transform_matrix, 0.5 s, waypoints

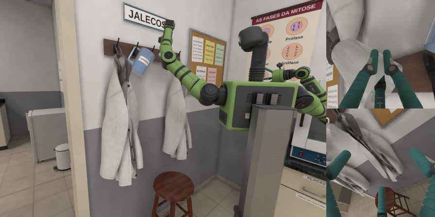R 405 -191 1497, 71 69 -16, 69 -72 -6, 102. L 463 483 1639, 59 18 -79, -45 88 -14, 11. Camera -709 376 1466, 98 9 -19, 9 -100 3
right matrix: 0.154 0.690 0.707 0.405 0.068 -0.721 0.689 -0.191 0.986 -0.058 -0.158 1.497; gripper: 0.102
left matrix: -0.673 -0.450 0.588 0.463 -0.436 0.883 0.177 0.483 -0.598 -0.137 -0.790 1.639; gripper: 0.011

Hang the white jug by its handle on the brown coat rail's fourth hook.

left matrix: -0.734 -0.354 0.579 0.469 -0.241 0.933 0.266 0.509 -0.635 0.056 -0.771 1.632; gripper: 0.001
